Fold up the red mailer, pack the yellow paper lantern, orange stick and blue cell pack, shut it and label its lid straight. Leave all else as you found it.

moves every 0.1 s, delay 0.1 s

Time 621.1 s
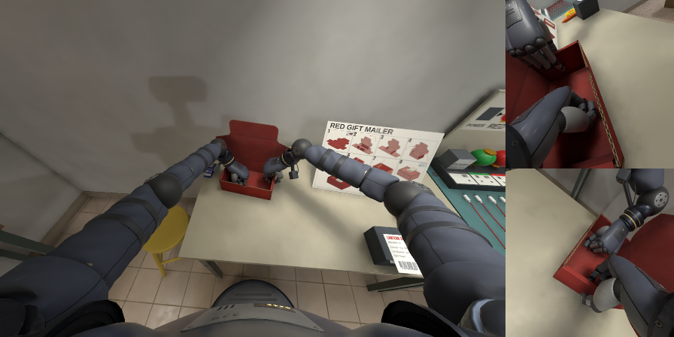C549 R519652366509600499403509523010t515528624i516561625m506545576r490541566l478539559e590589307 L481667367488597480401491513000t534436602i521458564m505460564r490463559l478463555e440592315 E500550

Ri500495500m500499499 L495506499t496518514
Ri500495500 L495507499t498517513
R503502499i500495500 L496508495500498502500
R503502495499498500500i500495500 L497509489500496502500t499515511e478508492
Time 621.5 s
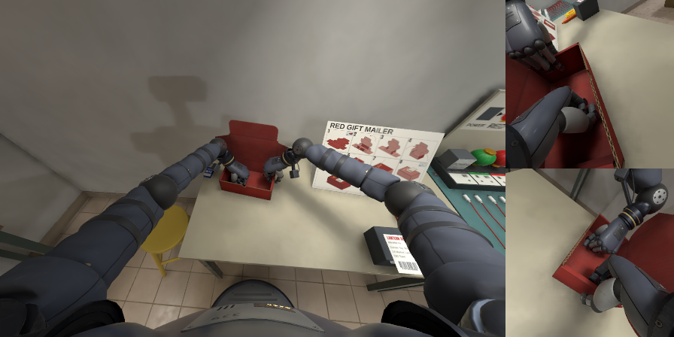C549 R519652366509600498403509523007t515528624i516556626m506545576r490540566l478539559e590589306 L481666367488597480401490512000t532440606i521458564m505460564r490463559l478463555e437593314 E500550

R504502490500495500500t500503500i500497499 L498510481500495501500t500513510
R504502485500493500500t501508498i502492496m500499497r500500499l501500499 L499510473500494501500t501511509
R503502481499492500500t501514497i502487494m500500497r500500497l501500497e511497495 L500510467500492502500
R503501480499492500500t502516495i503485492m500500497e511498494 L501510463500492502500t502509508
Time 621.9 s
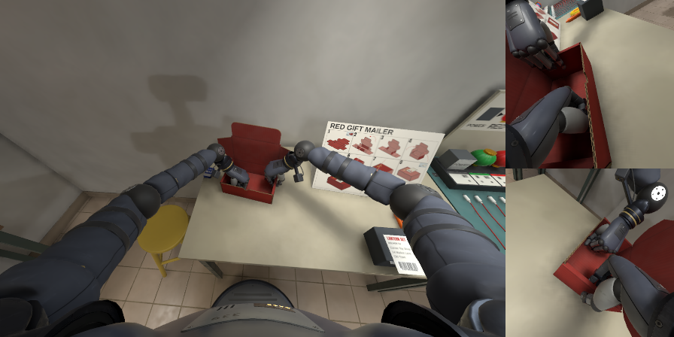C550 R520653362509600499402509517003t515530624i516553626m506544574r490540566l478539559e593589304 L482666360490597480401491505000t531441607i521458564m505460564r490463559l478463555e425597310 E500550

R503500481500492500500m500500497r500500497e509500494 L502510463499492502500t503508508
R502500483500492500500t501516495i503485494m500500497r500500497l501501498 L502510465499492502500t503507507
R501500487500493500500m500500497l501501498 L501510471499494501500t504506506
R500500491500496500500t500512497i501489496 L501509478499496501500t504505506
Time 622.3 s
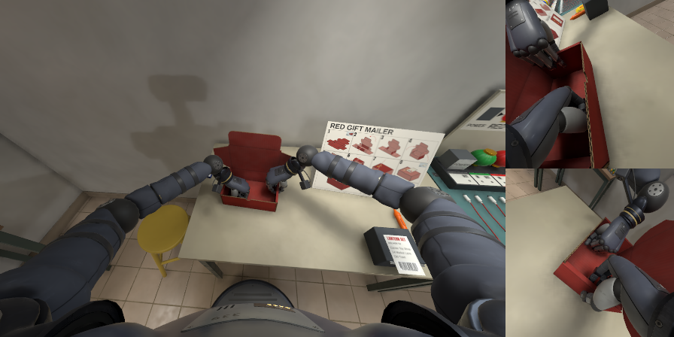C550 R522653352509600500400509503002t517532624i520552625m506545570r490540562l479540556e597589301 L483666346493597478401490491000t533439606i521458564m505460564r490463559l478463555e411601301 E500550

R500501495499498500500t499504499i497496498m500500501r500500501l500499501 L500505486500498502500t503505505
Rt498500500i496501499m500500502 L499501492t503504505
Rt499498499i498502499 Lt502504504
Rt500497500i499503500 Lt501503503
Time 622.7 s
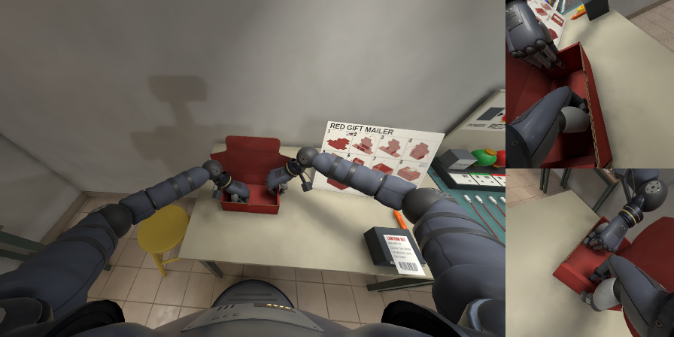C550 R522653350509600500400509501004t516530624i517553625m506545570r490540562l479539556e598589301 L484666342493597478401490488000t536439607i521458564m505460564r490463559l478463555e407602298 E500550

Rt500496500i500504500 Lt500502502
Rt500493500i499512500m500500502r500500502l500500502 L500502498
Rt499496500i498512500m500499503 Lt500501501
Rt499500501i498509501m500499504r500500502
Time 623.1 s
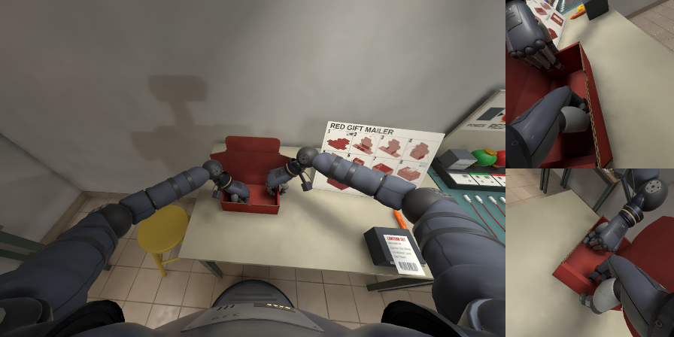C550 R522653350509600500400509501013t516525624i516560625m506545572r490540563l479539557e598589301 L484666341493597478401490488000t536439606i521458564m505460564r490463559l478463555e407602298 E500550

R500500499i499504501r500500502l500500502 Lt499500500
R501499498t500502500 Lt499499499
R501499498
Rm500500499 Lt499498498
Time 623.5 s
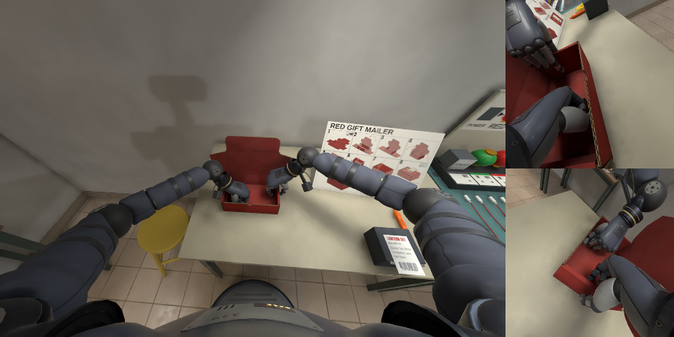C550 R522653350509600500400509501014t515526625i515567626m506544575r490540565l478539559e598588300 L484666341492597478401489488000t536437605i521458564m505460564r490463559l478463555e407602298 E500550

Lt498498498
Lt498498497
Lt499498498
R500488499 L500495501
R501471498 L501488504t500499499
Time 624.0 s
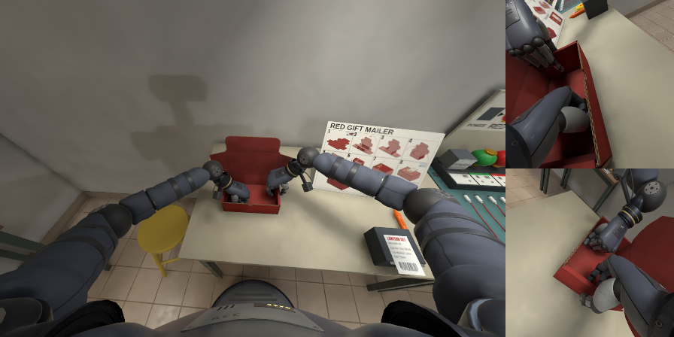C550 R522652349509600499400509501014t515526624i515567626m506544574r490540566l478539559e598588300 L483666341492597478401489488000t534435602i521458564m505460564r490463559l478463555e407602298 E500550

R502463498 L501473504
R502465498 L501459501e490483508
R504472497500504501500 L499453499
R507480496501509501500 L498453499
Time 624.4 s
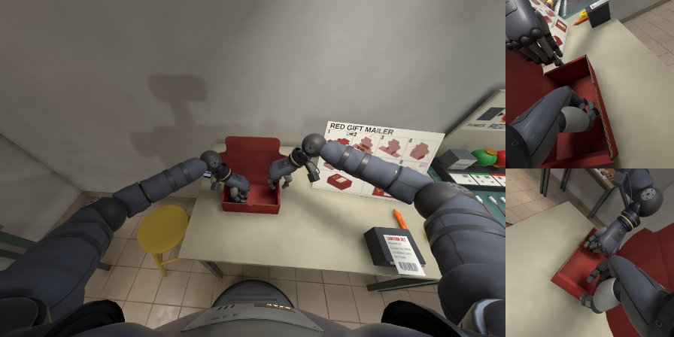C550 R523637349509600500400509501014t515526624i515567626m506544574r490540566l478539559e602583301 L484652342492597478401489488000t534435602i521458564m505460564r490463559l478463555e405598300 E500550

R511486494501513501500 L493460499500496500500
R513490493500517501500 L486468500502491500500
R514493492500518501500 L478477500503487501500
R513494492501517501500e518492484 L473483499503484501500
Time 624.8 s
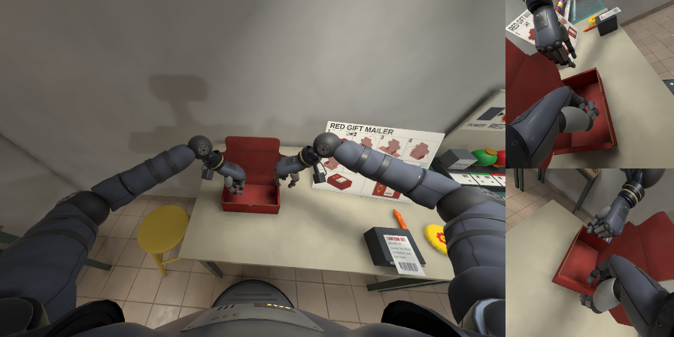C550 R528631346507600499403507523014t515526624i515567626m506544574r490540566l478539559e609580295 L479636342494598480403489479000t534435602i521458564m505460564r490463559l478463555e398591301 E500550

R512495492501517501500 L471487499503483500500
R513495493500517501500 L470488500504483500500
R514495493500517501500 L471489500504483501500
R513495493501517501500 L471488500504483501500
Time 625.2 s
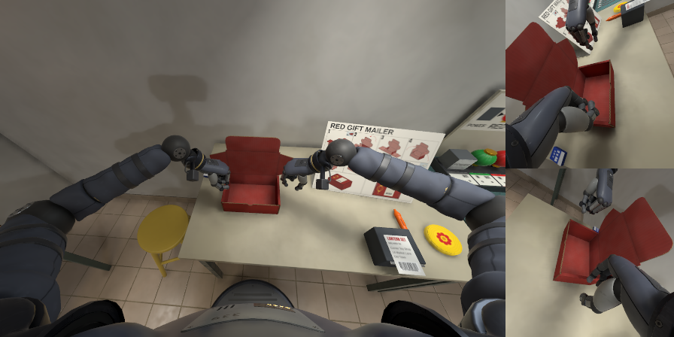C550 R534628343505600498412505548014t515526624i515567626m506544574r490540566l478539559e617577288 L466630342498599484412491454000t534435602i521458564m505460564r490463559l478463555e385587292 E500550

R513495493501517501500 L471488500504484501500
R513494492501517501500 L471488499504484501500
R513495492500517501500 L471488499504483501500
R513495493500516501500 L471488499504483501500
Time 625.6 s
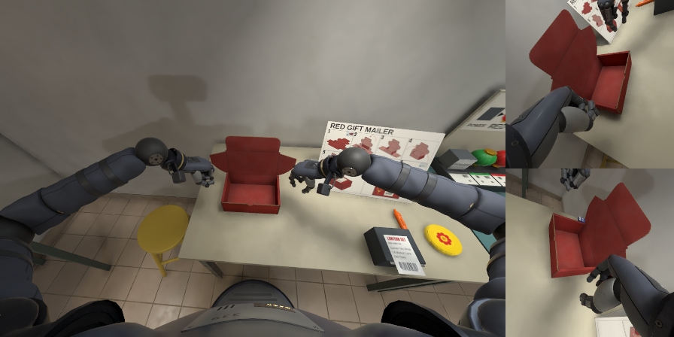C550 R540626340503600499428503569014t515526624i515567626m506544574r490540566l478539559e622575281 L454624342500600490427493432000t534435602i521458564m505460564r490463559l478463555e375582282 E500550

R513495493501516501500 L471488500504483501500
R513495493501517501500 L471488500504483501500
R513495493500517501500 L472488500504483501500
R513494493500517500500 L472488500504484501500
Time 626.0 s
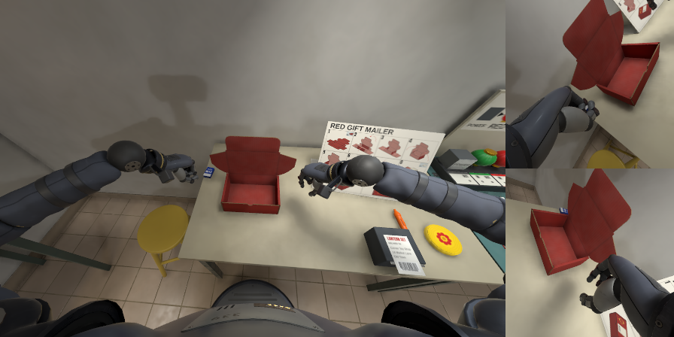C550 R545624336501600499448501585014t515526624i515567626m506544574r490540566l478539559e626573274 L441619342500600497447497415000t534435602i521458564m505460564r490463559l478463555e367575272 E500550

R513494493501517500500 L480491500503489500500
R513495493501517501500 L492497499501495500500
R510497495500512501500
hold
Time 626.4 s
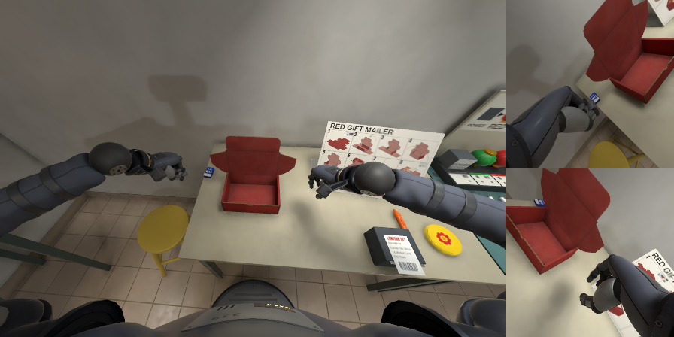C550 R551621334500600500471500596014t515526624i515567626m506544574r490540566l478539559e628572270 L434616342500600500460500409000t534435602i521458564m505460564r490463559l478463555e364571266 E500550

hold
hold
hold
hold
hold
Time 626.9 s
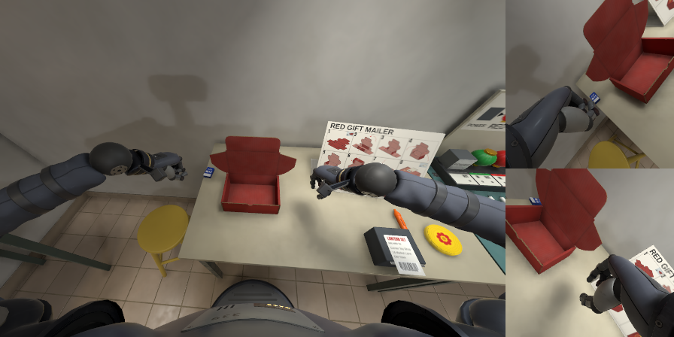C550 R551621333500600500473500596014t515526624i515567626m506544574r490540566l478539559e629571269 L434616342500600500459500409000t534435602i521458564m505460564r490463559l478463555e364571266 E500550

R500499499
hold
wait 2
Rt500496501i499506500m500500502
Rt499480502i500520500m499504513r499500507l500500502
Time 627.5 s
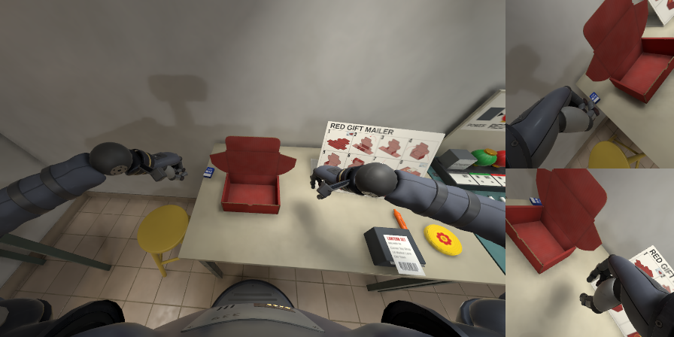C550 R551621333500600500472500596014t515526624i515567626m506544574r490540566l478539559e629571269 L434616342500600500459500409000t534435602i521458564m505460564r490463559l478463555e364571266 E500550

Rt499460497i500545492m498531537r498513533l500502521
Rt500448486i504552484m497564537r496552548l496528543
Rt500459483i505540483m499578519r497583532l491569534
Rt499475485i503520489m500555500r500571509l490583502
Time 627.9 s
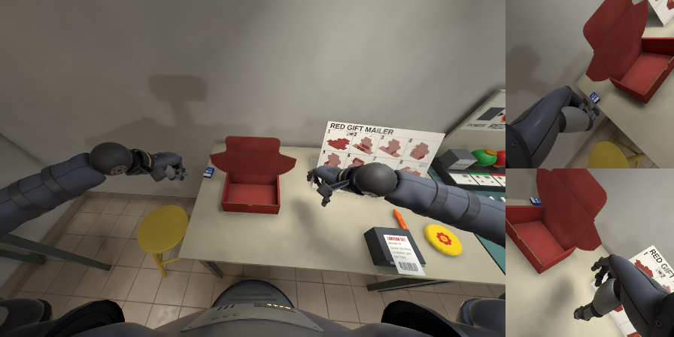C550 R551621333500600500472500596085t515489623i516608620m504571611r488552600l478541583e629571269 L434616342500600500459500409000t534435602i521458564m505460564r490463559l478463555e364571266 E500550

Rt500490492i503509494m501525494r501543490l494558483
Rt501496495m500510495r501517492l499523482
Rt501500500i502498502m500502501r500504499l502502498
R515502497500505500500t500509507i501488509m500492508r500491508l503495505
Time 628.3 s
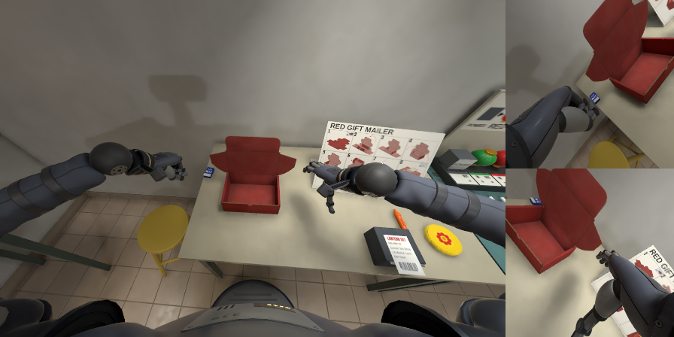C550 R551621333500600500472500596096t515464608i520630607m504626610r488627607l469623587e629571269 L434616342500600500459500409000t534435602i521458564m505460564r490463559l478463555e364571266 E500550

R535504493500511500500t500511509i500487510m500489509r500489509l502495505
R546504489500514500500t500507507i500499501m500499500r500495504
R549504488500514500500t500503502i500499500m500501499r500497502l500496503
R549504490500514500500t500498498i500498502m500498502l500497503
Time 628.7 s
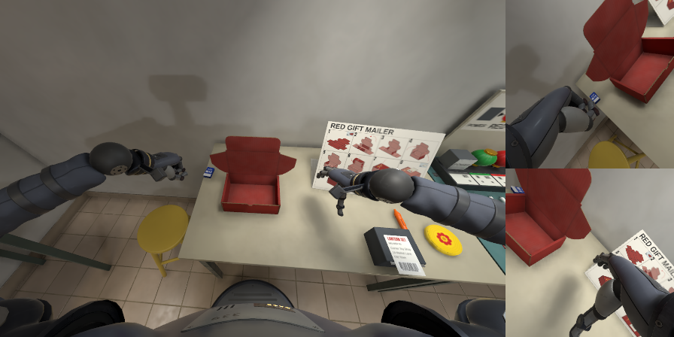C550 R564622330500600500486500599096t515474615i521619616m504620617r488619614l472617592e633565259 L434616342500600500459500409000t534435602i521458564m505460564r490463559l478463555e364571266 E500550

R548504491500514500500t500500499
R548504490500515500500t500502501
R548505490500515500500i500498501m500499500
R548505490500514500500t500506503i500495502m500497501
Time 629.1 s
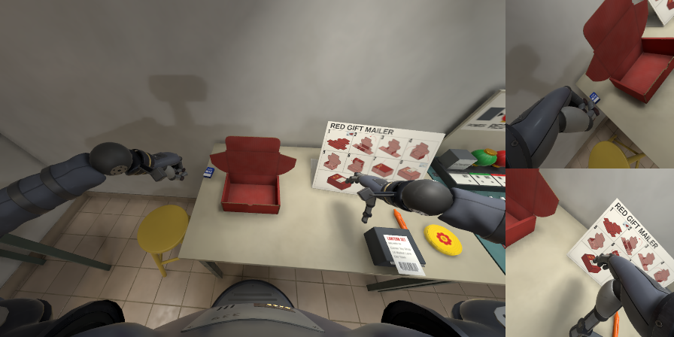C550 R586624326500600500508500600096t515474615i521618618m504618619r488618615l472615595e636551244 L434616342500600500459500409000t534435602i521458564m505460564r490463559l478463555e364571266 E500550

R548504489500514499500t500501501i500499500m500499500e498481477
R548504489500515499500i500501499 Le500498501
R548504490500515500500m500501500
R549505490500514500500m500501500
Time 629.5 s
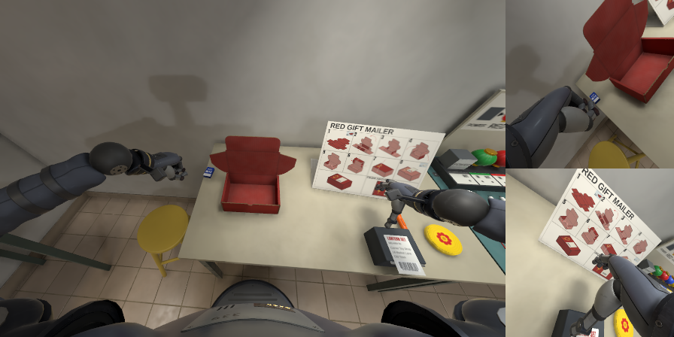C550 R607626321500600500530500595096t515477617i521615618m504617619r488618615l472614595e635542234 L434616342500600500459500409000t534435602i521458564m505460564r490463559l478463555e364570266 E500550

R548505490500514500500
R548505490499514500500
R548504490500514499500
R548504490500515499500
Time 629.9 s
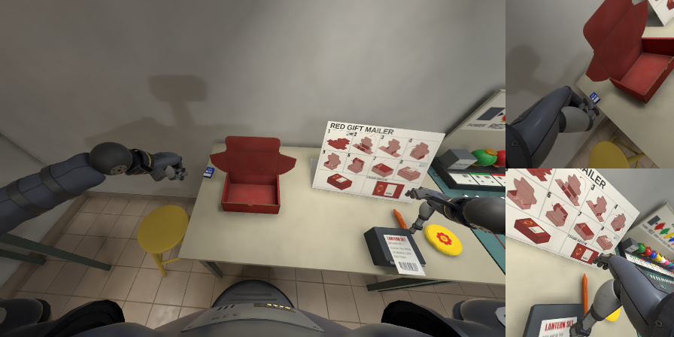C550 R629628316499600500550501587096t515476617i521617617m504617619r488618615l472614595e633536229 L434616342500600500459500409000t534435602i521458564m505460564r490463559l478463555e364570266 E500550

R548504490500515500500
R548504490500514500500
R548505490500514499500
R548506489500515499500
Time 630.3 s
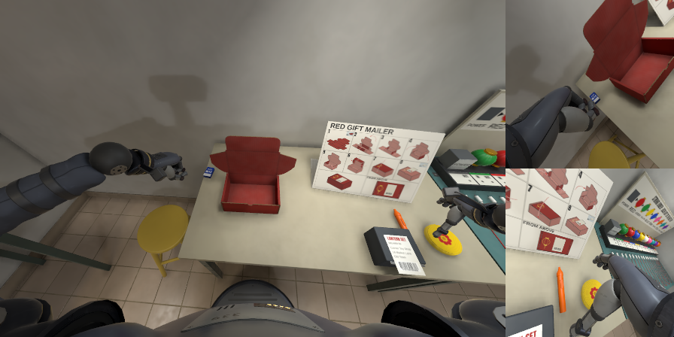C550 R650630312499600500568500573096t515476617i521617617m504617619r488618615l472614595e633535228 L434616342500600500459500409000t534435602i521458564m505460564r490463559l478463555e364570266 E500550

R548506490500515500500
R543511491500513500500
R534518493500510499500
R520529496500506499500
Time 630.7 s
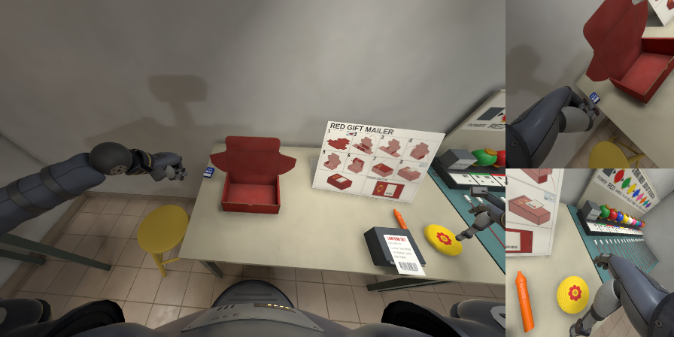C550 R671634307499600500583500556096t515476617i521617617m504617619r488618615l472614595e634537231 L434616342500600500459500409000t534435602i521458564m505460564r490463559l478463555e364570266 E500550

R508538498
R501530500
R500512500
R500501500
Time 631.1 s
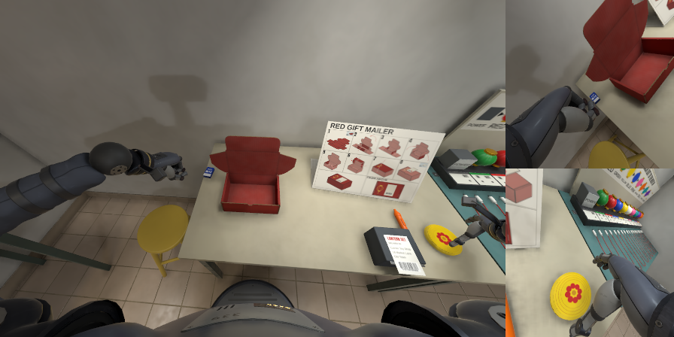C550 R676647306500600500585500552096t515476617i521617617m504617619r488618615l472614595e635545237 L434616342500600500459500409000t534435602i521458564m505460564r490463559l478463555e364570266 E500550

hold
hold
hold
hold
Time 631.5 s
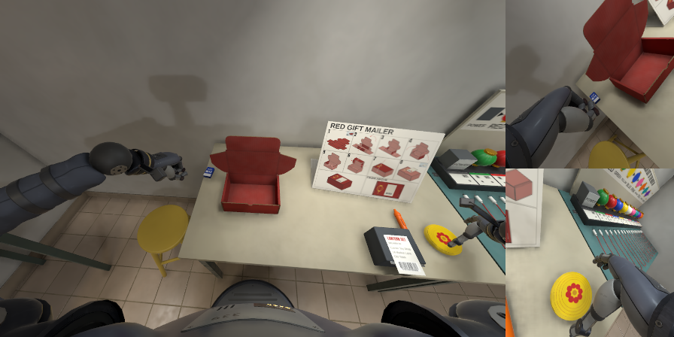C550 R676648306500600500585500552096t515476617i521617617m504617619r488618615l472614595e636545237 L434616342500600500459500409000t534435602i521458564m505460564r490463559l478463555e364570266 E500550

hold
hold
R497516503
R494531505
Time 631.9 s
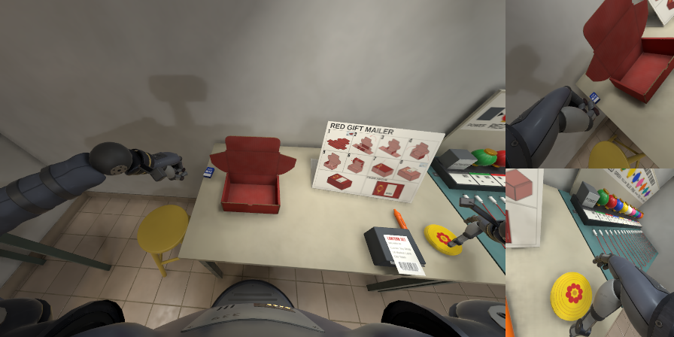C550 R677648306500600500585499552096t515476617i521617617m504617619r488618615l472614595e636545237 L434616342500600500459500409000t534435602i521458564m505460564r490463559l478463555e364570266 E500550

R496533504
R499525501
R499514500
hold
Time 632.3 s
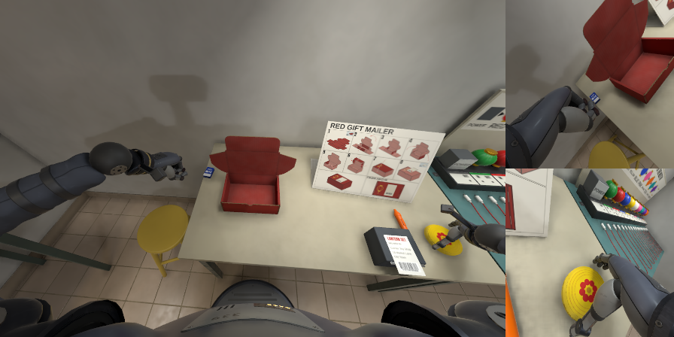C550 R675661307500600500585500552096t515476617i521617617m504617619r488618615l472614595e636553243 L434616342500600500459500409000t534435602i521458564m505460564r490463559l478463555e364570266 E500550

hold
Rt500503502i500497503m500495503r500497503l500496503
Rt500513506i500489507m500488506r500489507l500489508
Ri500488507m500488506r500488506
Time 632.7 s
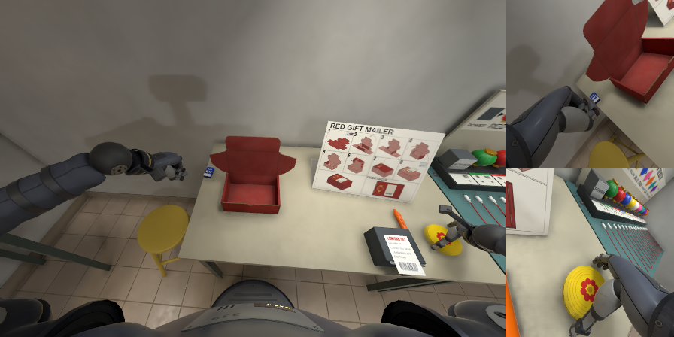C550 R675661308500600500585500552096t515478618i521616619m504615620r488616616l472612597e636554244 L434616342500600500459500409000t534435602i521458564m505460564r490463559l478463555e364570266 E500550

Ri500484505m500488503r500486504l501490506
Rt500503501i500493502m500501500r500490501l501496502
Rt500502500i500499500m500501499r500497500l500498501
Rt500508502i500501500m500502500
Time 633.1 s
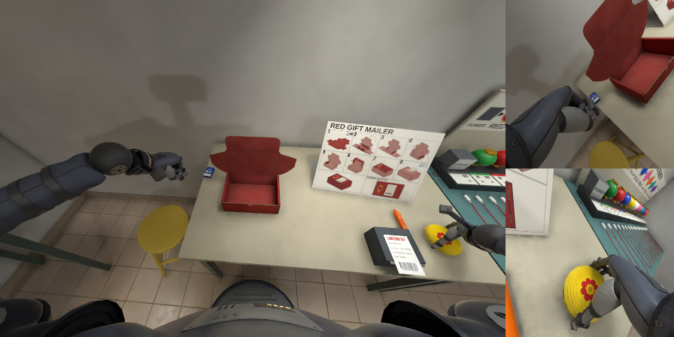C550 R675661308500600500585500552096t515484621i521604624m504606624r488601621l472601604e636554244 L434616342500600500459500409000t534435602i521458564m505460564r490463559l478463555e364570266 E500550

hold
Ri500498501r500499501
Rt500504501i500496501m500498500r500497501
Ri499495502m500498501
Rr500498501
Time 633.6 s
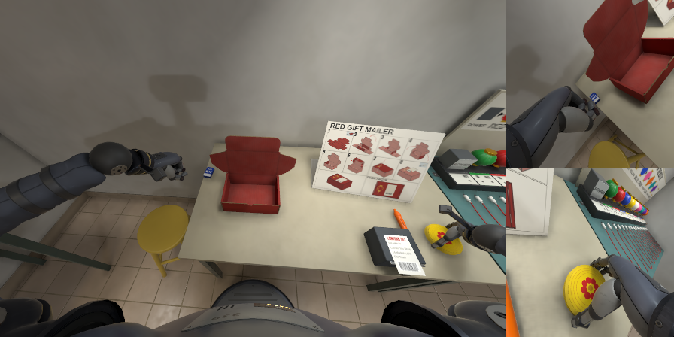C550 R675661308500600500585500552096t515487622i521607624m504608624r488603621l472601604e636554244 L434616342500600500459500409000t534435602i521458564m505460564r490463559l478463555e364570266 E500550

Rt499504501
R500497499i500495502m500498500
R500481499r500499500
R501464500
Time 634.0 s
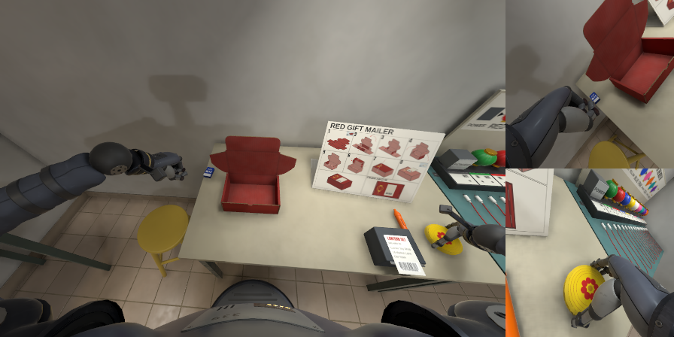C550 R675661308500600500585500552096t516487622i521607624m504607625r488603622l472601604e636554243 L434616342500600500459500409000t534435602i521458564m505460564r490463559l478463555e364570266 E500550

R500457500
R497457501500499500500
R492463502500497501500e497481482
R486470503500494501500
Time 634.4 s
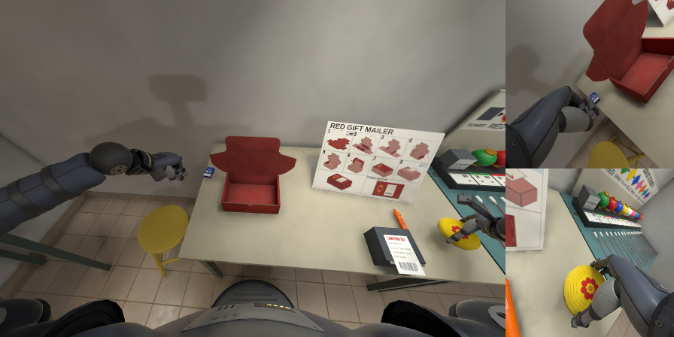C550 R675644308501600500585499552096t515487622i521607624m504607625r487603622l472601604e635543236 L434616342500600500459500409000t534435602i521458564m505460564r490463559l478463555e364570266 E500550

R478478505500491500500
R470485507500489500500
R463492509500486500500
R458497510500483500500t498504501i500496501m500499500r501498500
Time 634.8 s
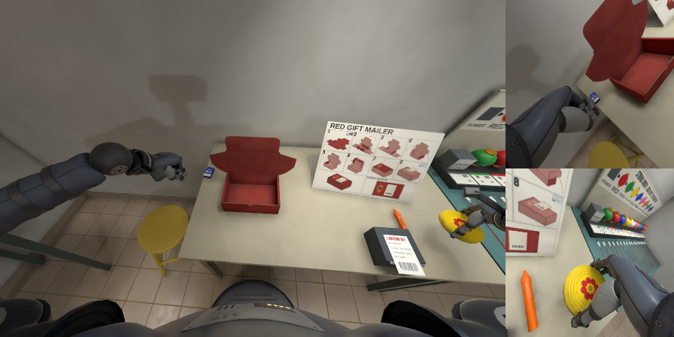C550 R665633310500600500578500563096t515487622i521607624m504607625r487603622l472601604e634538230 L434616342500600500459500409000t534435602i521458564m505460564r490463559l478463555e364570266 E500550

R455500511500482501500
R454501511500482501500
R454501511500482500500
R454500511500482500500
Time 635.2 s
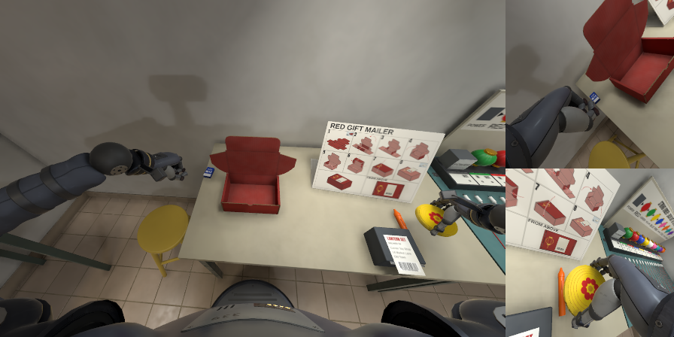C550 R646633315500600500558500581096t514487622i521606624m504607625r488603621l472601604e634537230 L434616342500600500459500409000t534435602i521458564m505460564r490463559l478463555e364570266 E500550

R454500511500482500500
R454501511500482501500
R455500511500482501500
R455500511500482500500t501505501i499497501r500497501
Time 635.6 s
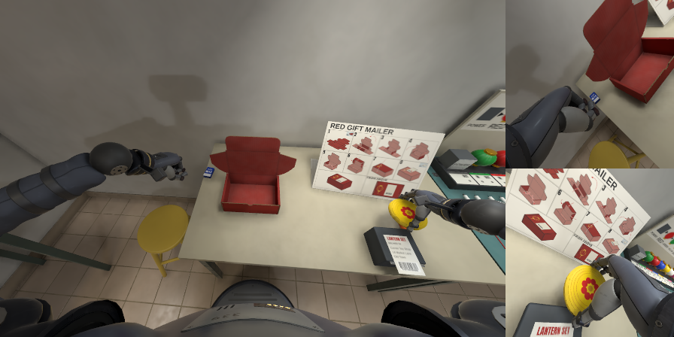C550 R625633320500600500534500594096t514487622i521606624m504607624r488603621l472601604e634539232 L434616342500600500459500409000t534435602i521458564m505460564r490463559l478463555e364570266 E500550

R454500511500482500500
R454500510500482500500
R454500511500482500500
R454500511500482501500t498503501r501498500
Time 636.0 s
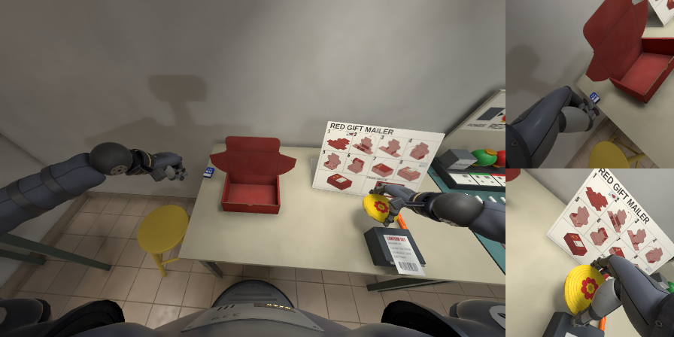C550 R605633324501600500506500600096t516488622i521607624m504607624r488603622l472601604e635545238 L434616342500600500459500409000t534435602i521458564m505460564r490463559l478463555e364570266 E500550

R454500511500482501500
R455500511500482500500
R455500511500482500500t499511503i500493502m500494501l500496502
R454500511500482501500
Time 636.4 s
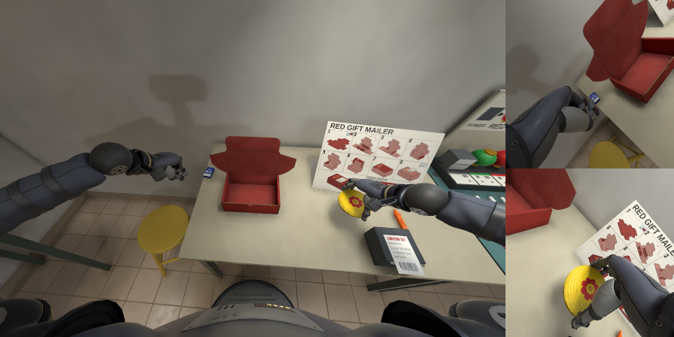C550 R584633330500600500478500598096t514486622i521606624m504607624r488602621l472601604e636555247 L434616342500600500459500409000t534435602i521458564m505460564r490463559l478463555e364570266 E500550

R454500511500482501500r500498501
R455500511500482500500t500510503m500496501e490524532
R455499511501482500500e487522534
R454499511501482500500r500499500e485522534
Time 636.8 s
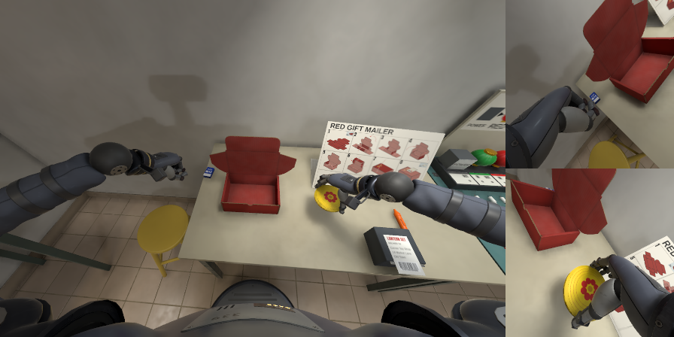C550 R564633334500600499452500588096t514486622i521605624m504605625r488602622l472597606e632567259 L434616342500600500459500409000t534435602i521458564m505460564r490463559l478463555e364570266 E500550

R454500511500482500500e482521536
R455500511500482500500
R455500511500482500500
R454500511500482501500
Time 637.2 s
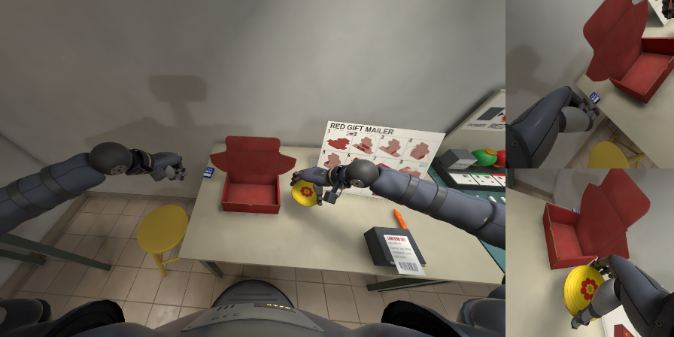C550 R544633340500600500429500571096t515486622i521605624m504605625r488602622l472597606e625576275 L434616342500600500459500409000t534435602i521458564m505460564r490463559l478463555e364570266 E500550

R454500510500482501500
R455499511501482500500
R455499511501482500500
R454500510500482500500
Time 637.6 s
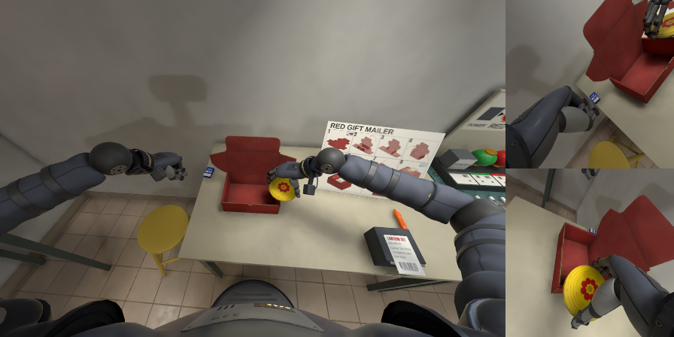C550 R523633345500600500412500548096t515486622i521605624m504605625r488602622l472597606e612582291 L434616342500600500459500409000t534435602i521458564m505460564r490463559l478463555e364570266 E500550

R454500511500482500500
R455501511500483500500
R460506509500485500500
R467509507501487501500e466503517
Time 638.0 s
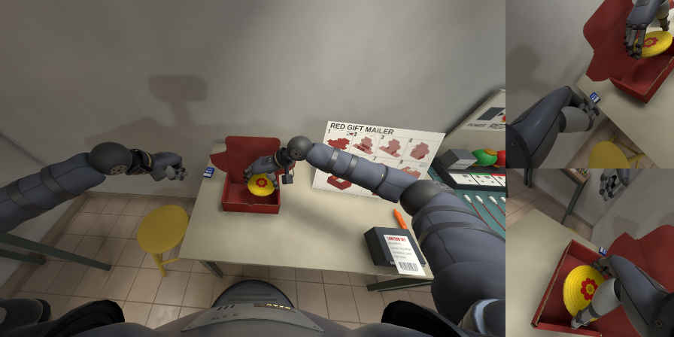C550 R503633349500600500403500522096t515486622i521605624m504605625r488602622l472597606e594585305 L434616342500600500459500409000t534435602i521458564m505460564r490463559l478463555e364570266 E500550

R481507504501492501500
hold
R501500500
hold
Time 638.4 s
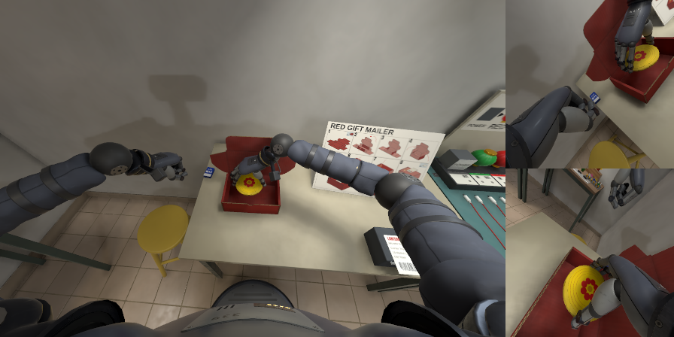C550 R494636351500600500400500510096t515486622i521605624m504605625r488602622l472597606e585586310 L434616342500600500459500409000t534435602i521458564m505460564r490463559l478463555e364570266 E500550

R500502500
R500515500
R501529500
R501536500
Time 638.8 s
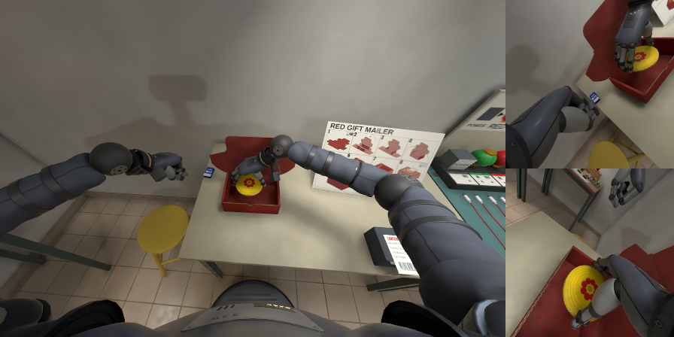C550 R494639352500600500400500510096t515486622i521605624m504605625r488602622l472597606e584588309 L434616342500600500459500409000t534435602i521458564m505460564r490463559l478463555e364570266 E500550

R500535500
R500530500500500500500
R500524500
R500518499
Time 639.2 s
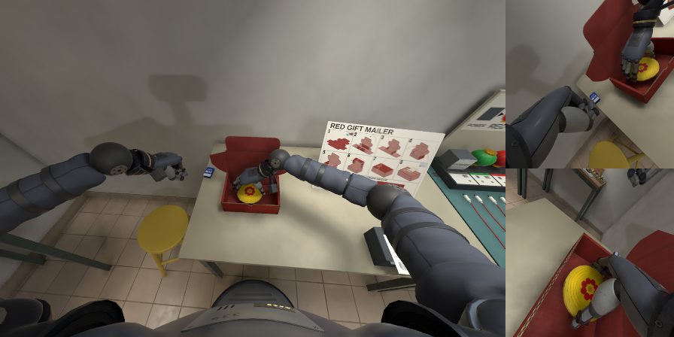C550 R494654352500600500400500510096t515486622i521605624m504605625r488602622l472597606e581594306 L434616342500600500459500409000t534435602i521458564m505460564r490463559l478463555e364570266 E500550

R501514500t501508502i499496501m500497500
R501508500t500503501i500499500m500499500
Rt500499500i500501500m500501500r500501500l500501499
Rt499498499i500502499m500502500r500503500l500502499
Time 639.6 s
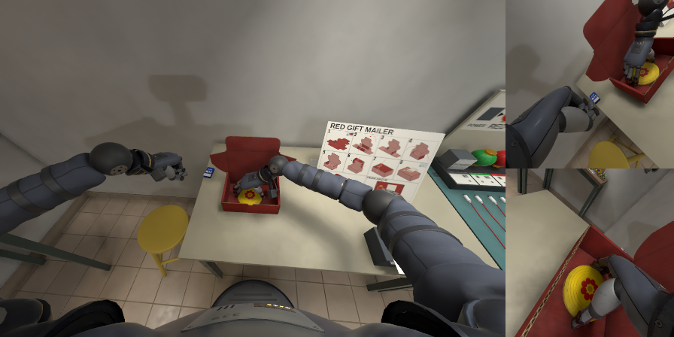C550 R494661352500600500400500510096t515486622i521605624m504605625r488602622l472597606e580597305 L434616342500600500459500409000t534435602i521458564m505460564r490463559l478463555e364570266 E500550

Rt500497498i500503498m500504499l500504498
R500500500t500496498i500504497m500505498r500505499l500505497
Rt500495497i500506496m500507496r500509496l500508495
Rt500497498i500504498r500509496l500508495
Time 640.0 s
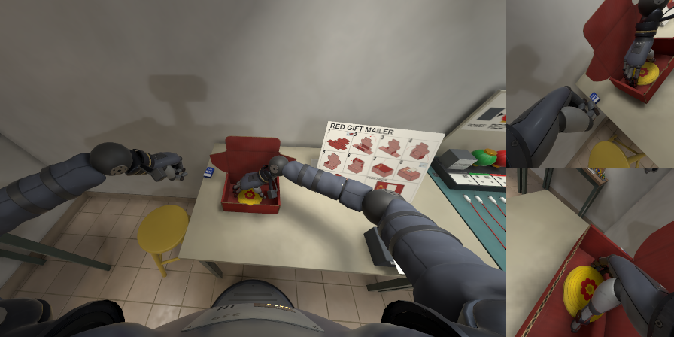C550 R494660352500600500400500510096t515482620i521608622m504609624r488605622l472601604e580597305 L434616342500600500459500409000t534435602i521458564m505460564r490463559l478463555e364570266 E500550

Ri500503499m500503498l500507496
Rl500504497
Ri500501500
Rt500501500l500501499
